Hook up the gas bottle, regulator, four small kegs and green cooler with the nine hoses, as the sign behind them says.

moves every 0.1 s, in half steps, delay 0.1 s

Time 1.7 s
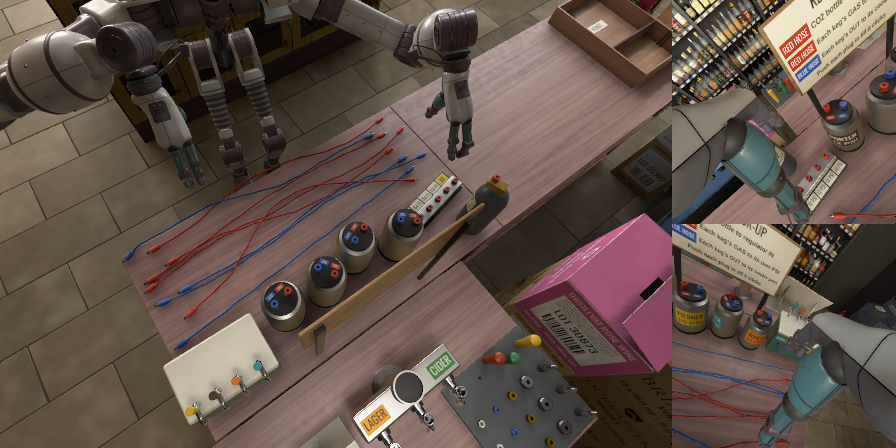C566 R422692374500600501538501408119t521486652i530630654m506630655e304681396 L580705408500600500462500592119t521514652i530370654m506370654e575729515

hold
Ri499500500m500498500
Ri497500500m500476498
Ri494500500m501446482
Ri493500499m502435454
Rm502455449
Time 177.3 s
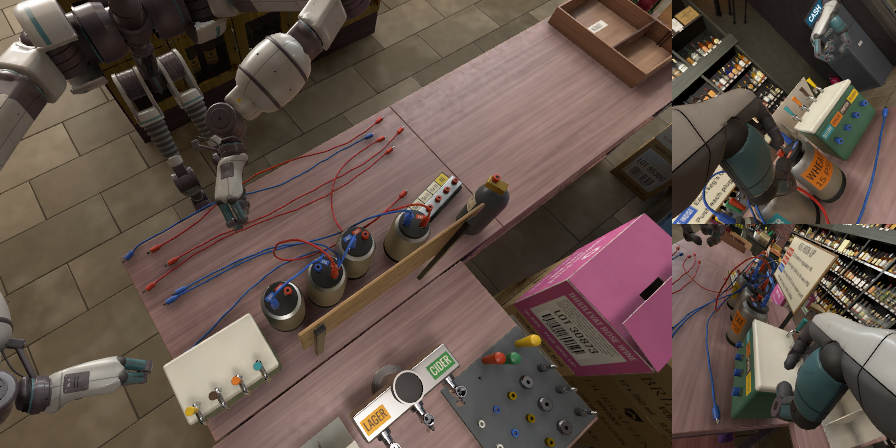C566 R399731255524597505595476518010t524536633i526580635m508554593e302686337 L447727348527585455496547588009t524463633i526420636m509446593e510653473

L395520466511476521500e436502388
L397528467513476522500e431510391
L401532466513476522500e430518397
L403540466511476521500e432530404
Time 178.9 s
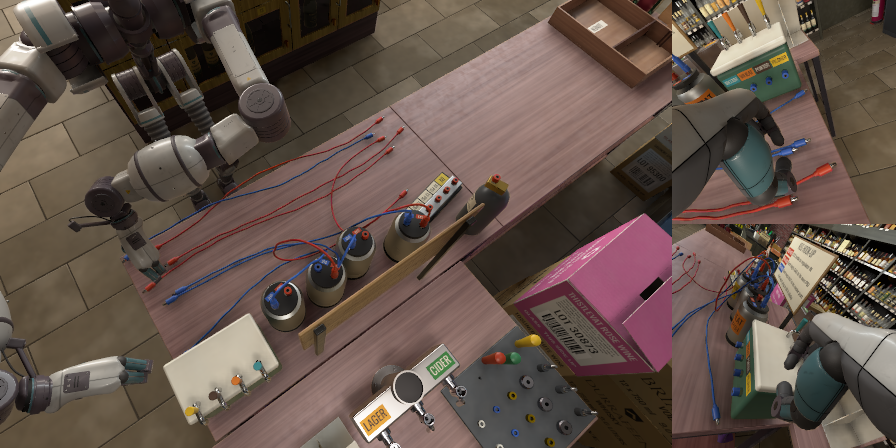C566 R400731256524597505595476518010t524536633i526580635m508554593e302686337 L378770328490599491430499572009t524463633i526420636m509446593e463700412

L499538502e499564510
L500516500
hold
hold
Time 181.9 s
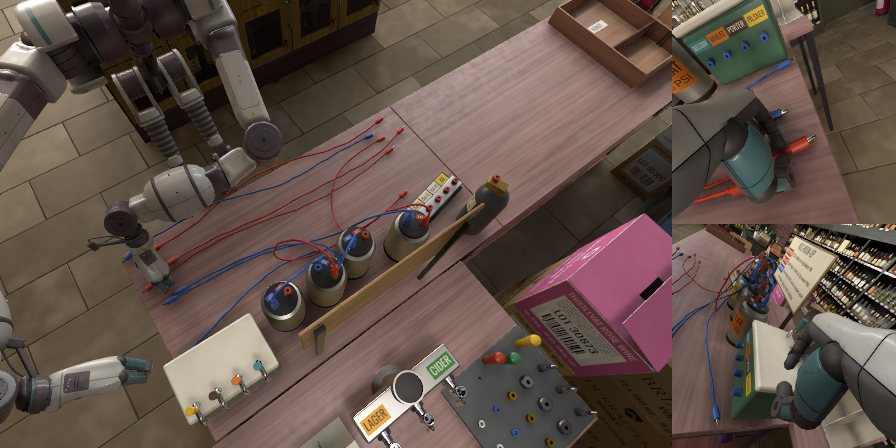C566 R400731256524597505595476518010t524536633i526580635m508554593e302687337 L374797326490599490429500570000t524458633i527431635m509446593e455740418

Lt500496501i501504500
Lt500496500i501505499
Lt500499499i500501499
Lt500492496i501508495m500500498
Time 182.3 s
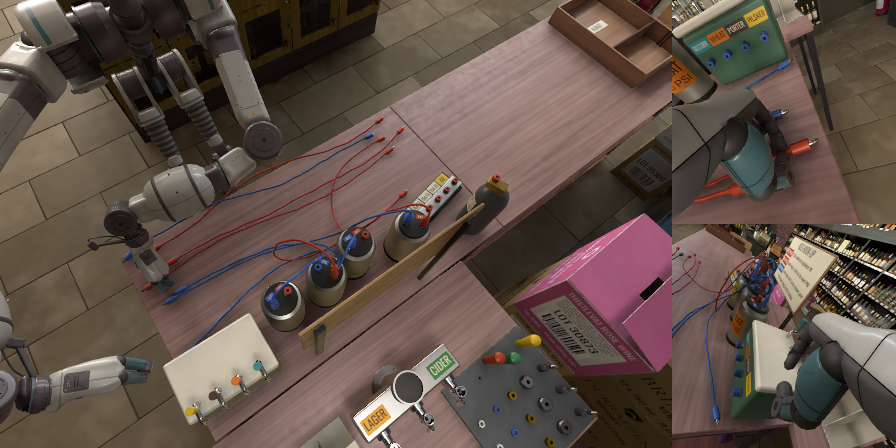C566 R400731256524597505595476518010t524536633i526580635m508554593e302686337 L374797326490599490429500570000t525456634i528434636m509446593e455740418

Lt501485492i502514491m500500496
Lt502480490i504518488
L500498500t502484492i503516491m500500496
L500494500t501488495i501512494m500500496
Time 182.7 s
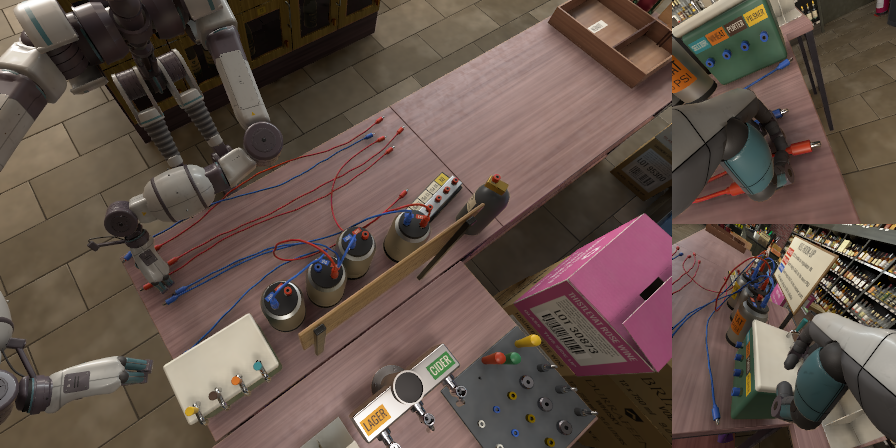C566 R400731256524597505595476518010t524536633i526580635m508554593e302687337 L374797326490599490429500570000t525453632i529436634m509446589e455740418

L500484500t501492497i502508496m500500496
L502474501500498500500m500500496
L503460503i500509495m500500496
L505448505t500491495m500500496e510474494
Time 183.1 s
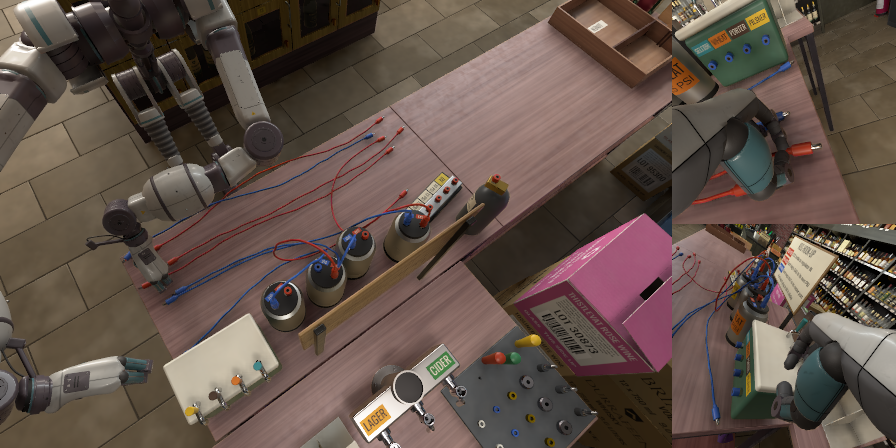C566 R400731256524597505595476518010t524536633i526580635m508554593e302686337 L375794326490599490428500570000t525453633i530436635m509446584e456739418

L507442506t501489495i501511493m500500497e512468493
L507446506t502486493i503513491m500499498
L505460505t502485492i503515490m500498498
L503472503t502483491i503516489
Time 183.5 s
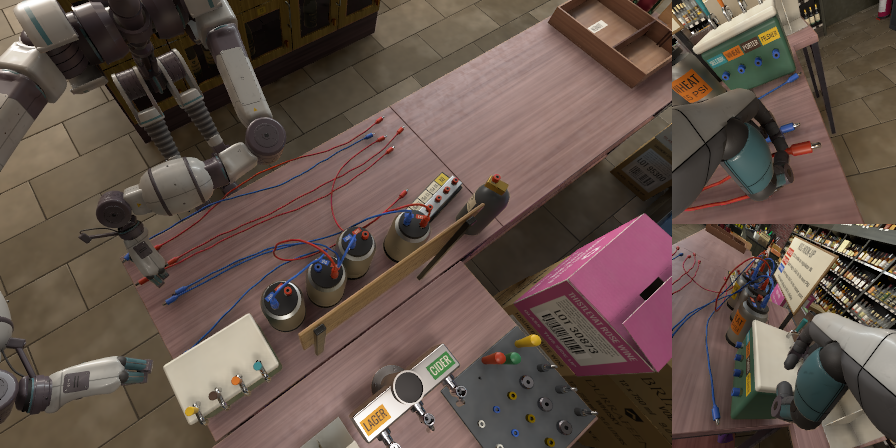C566 R400731256524597505595476518010t524536633i526580635m508554593e302686337 L376783328490599490428500569000t524453633i529436635m509446580e458734417

L501488502t503482490i504518488
hold
hold
Lt503481490
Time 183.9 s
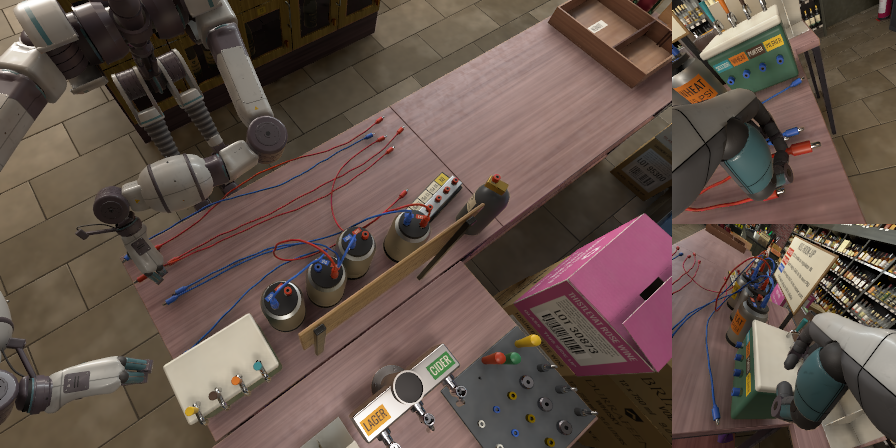C566 R400731256524597505595476518010t524536633i526580635m508554593e302686337 L376780328490599490428500569000t524452633i528436635m509444579e459733417

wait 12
L506490502499502496500
L512476503498506491500
L524454504497510487500e521458497
L533436507497514481500e532440498
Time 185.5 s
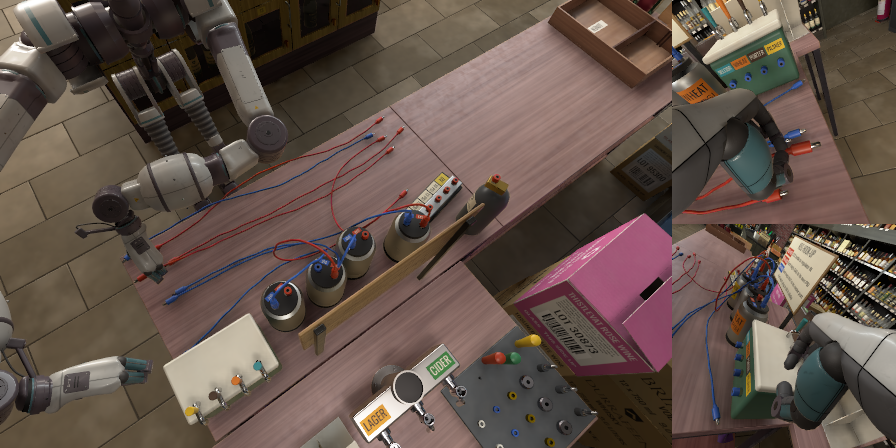C566 R400731256524597505595476518010t524536633i526580635m508554593e302686337 L377778328493599489429503571000t524452633i528436635m509444579e460731417

L546418508494518474500e539424500
L549410511493522471500e541416502
L551402509494522469500e547414510
L553402510495522470500e544412514
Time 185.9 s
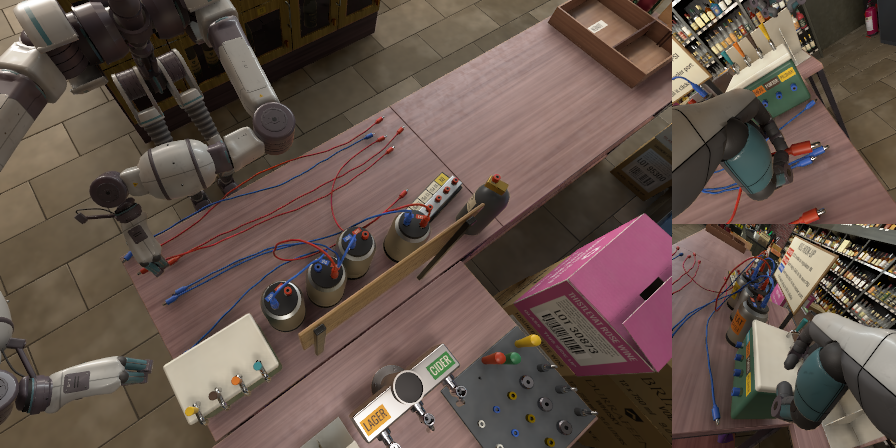C566 R400731256524597505595476518010t524536633i526580635m508554593e302686337 L387762330508598485441517579000t524452633i528436635m509444579e467716417

L553404510495522470500e546410520
L553406512494522469500e543410524
L557410513494522467500e549414534
L560414514494522467500e550422540
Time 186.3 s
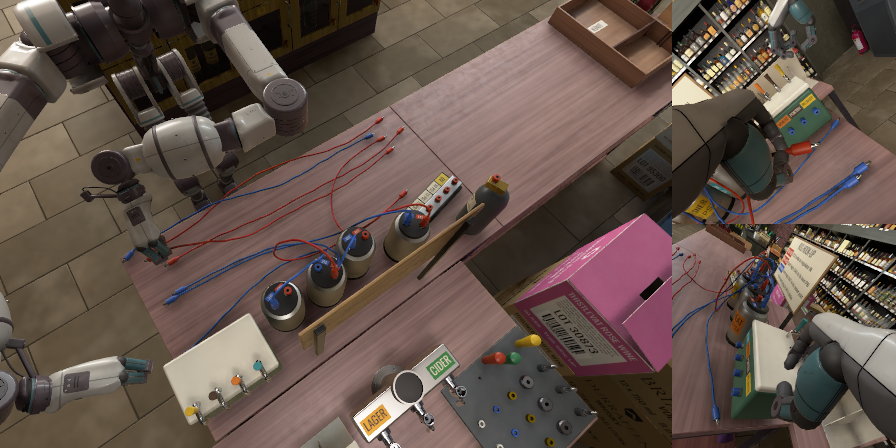C566 R400731256524597505595476518010t524536633i526580635m508554593e302686337 L399742331527594477460533585000t524452633i528436635m509444579e477698420

L571424514494522469500e557428552
L580438517495522470500e564436564
L593446516494522469500e570440578
L596452519494524469500e574450590
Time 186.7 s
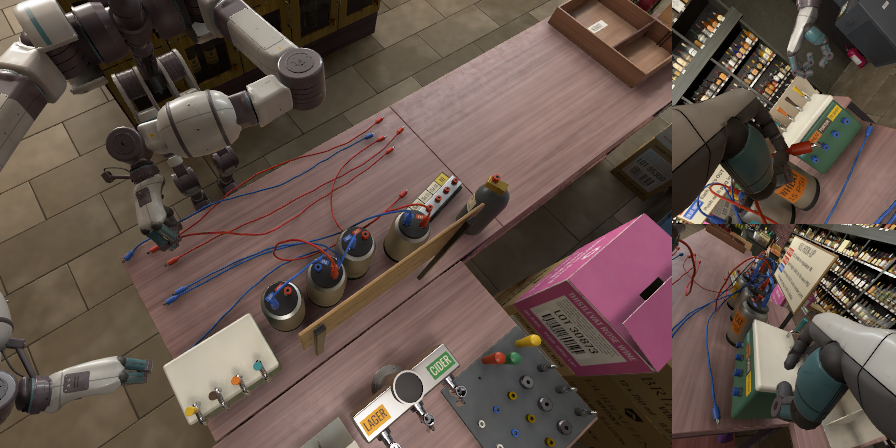C566 R399731256524597505595476518010t524536633i526580635m508554593e302687337 L414725334543584467483543588000t524452633i528436635m509444578e488682431

L600458520494524469500e574460598
L600458520494522469500e567464600
L601460518493522471500e563474605
L602466520494522469500e560480611
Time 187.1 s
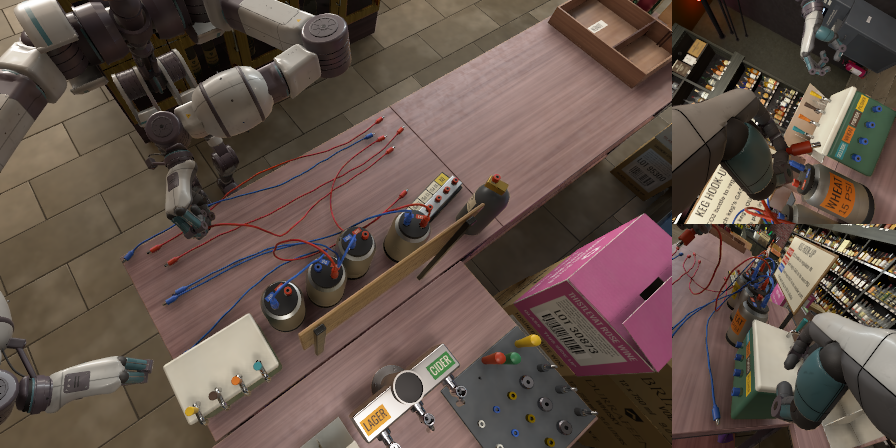C566 R400731256524597505595476518010t524536633i526580635m508554593e302687337 L435715337554571455508549587000t524452633i528436635m509444578e503673450

L606474521494522469500e556488616
L608478520494522469500e550496616
L610482521493524471500e547508622
L610484521494524469500e539510620
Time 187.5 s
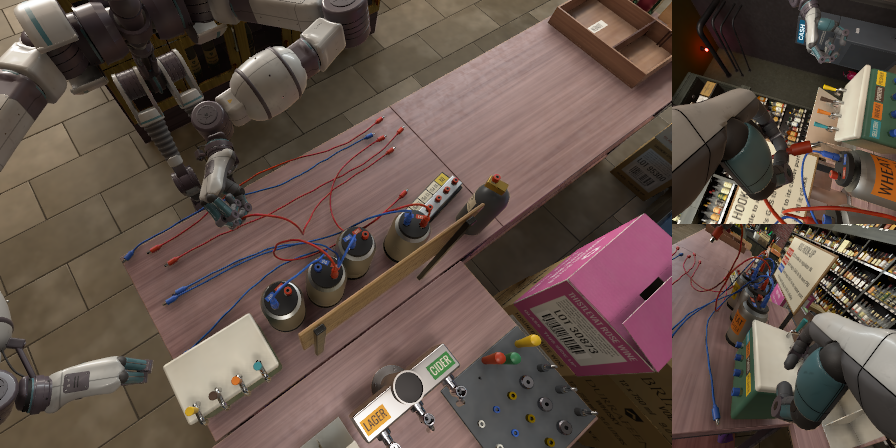C566 R400731256524597505595476518010t524536633i526580635m508554593e302687337 L457708340560555442533549581000t524452633i528436635m509444578e515670474

L610490521494524469500e532516616
L608498520494522469500e527530608
L609506518493522471500e522540599
L607520518493524471500e518552589
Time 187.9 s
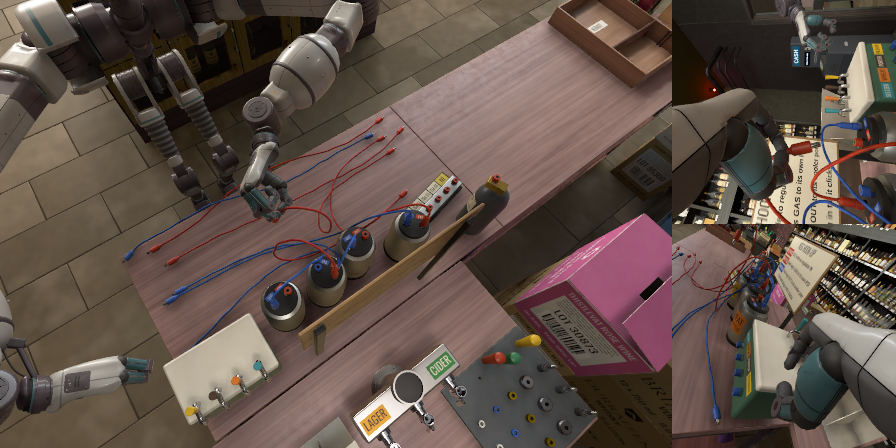C566 R400732256524597505595476518010t524536633i526580635m508554593e302687337 L480705344560538430556542571000t524452633i528436635m509444578e522674498

Re500508500 L605540519494524469500e514572580
L601544516493522471500
L585540514494518476500
L569538512495516480500e501582537
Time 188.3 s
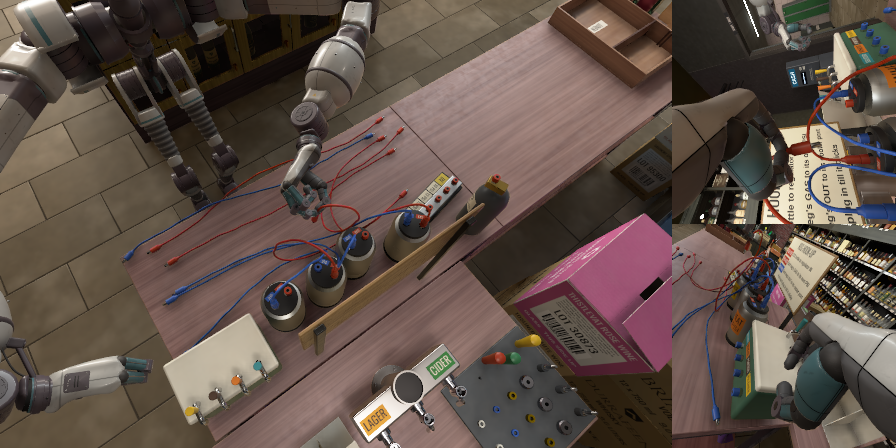C566 R400731256524597505595476518010t524536633i526580635m508554593e302687337 L504711347553521418576530557000t524452633i528436635m509444578e526692517

L554526508496512482500t503484491i504516489e497578526
L540520506497508487500t502488494i503513492m500500499
L528516505498506491500t501491496i502510494
L516508502i502509494
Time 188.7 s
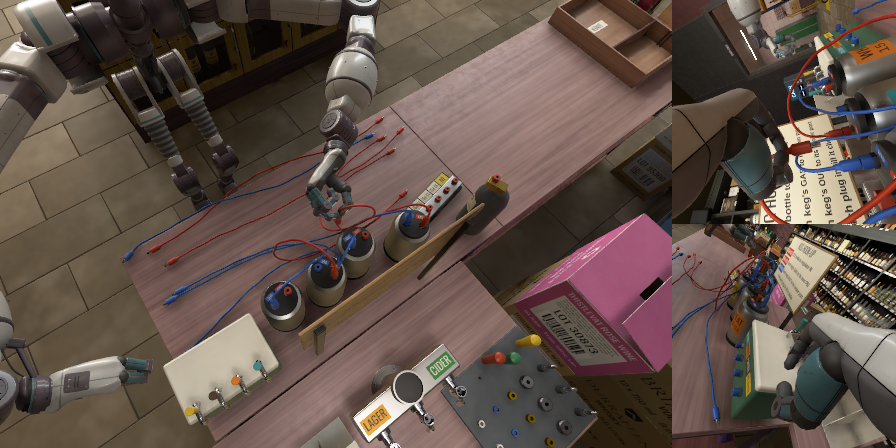C566 R400731256524597505595476518010t524536633i526580635m508554593e302687337 L513716349549514414583523551000t524452633i528436635m509444578e525704521

Lt501491496
L498498499
Lm500500501
hold
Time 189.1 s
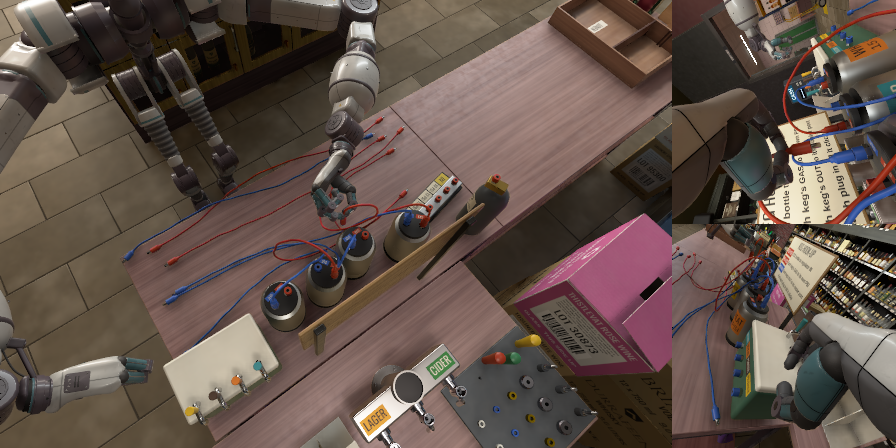C566 R400731256524597505595476518010t524536633i526580635m508554593e302687337 L515717349548512413584522549000t524452633i528436636m509444578e524709522

L502500501
L508502500
L516504500501500498500
L529508499
